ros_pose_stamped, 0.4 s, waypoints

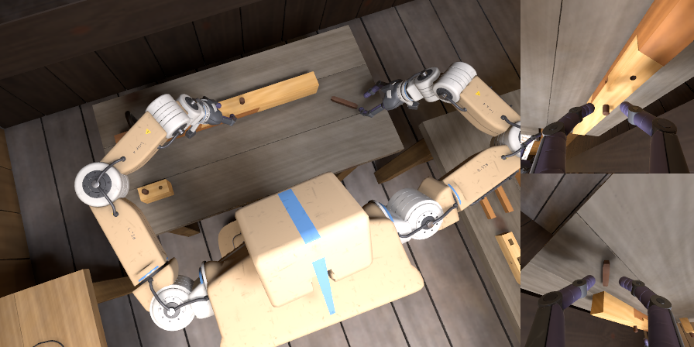R 394 -394 61, 32 38 -87, -76 65 0, 35, tips 0 -26 146, 0 25 147. L 494 35 111, 24 -44 -87, 87 50 -1, 37, tips 0 27 146, 0 -27 147. Base. Camera 70 74 1116, 20 -7 -98, -34 -94 0
right_pose: {position: {x: 0.3941, y: -0.3943, z: 0.0608}, orientation: {x: -0.406, y: 0.876, z: 0.109, w: 0.235}}
right_gripper: {position: 0.0347}
right_thumb: {thumb_x: 0.0000, thumb_y: -0.0260, thumb_z: 0.1457}
right_index: {index_x: 0.0000, index_y: 0.0253, index_z: 0.1466}
left_pose: {position: {x: 0.4937, y: 0.0349, z: 0.1112}, orientation: {x: 0.481, y: 0.838, z: -0.134, w: 0.220}}
left_gripper: {position: 0.0371}
left_thumb: {thumb_x: 0.0000, thumb_y: 0.0271, thumb_z: 0.1461}
left_index: {index_x: 0.0000, index_y: -0.0266, index_z: 0.1470}
base: {forward: 0.0000, left: 0.0000, turn_left: 0.000}

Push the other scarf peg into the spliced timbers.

right_pose: {position: {x: 0.3941, y: -0.3944, z: 0.0607}, orientation: {x: -0.407, y: 0.876, z: 0.109, w: 0.235}}
right_gripper: {position: 0.0351}
right_thumb: {thumb_x: 0.0000, thumb_y: -0.0262, thumb_z: 0.1458}
right_index: {index_x: 0.0000, index_y: 0.0257, index_z: 0.1467}
left_pose: {position: {x: 0.4213, y: 0.1802, z: 0.1165}, orientation: {x: 0.486, y: 0.837, z: -0.131, w: 0.215}}
left_gripper: {position: 0.0369}
left_thumb: {thumb_x: 0.0000, thumb_y: 0.0274, thumb_z: 0.1460}
left_index: {index_x: 0.0000, index_y: -0.0263, index_z: 0.1471}
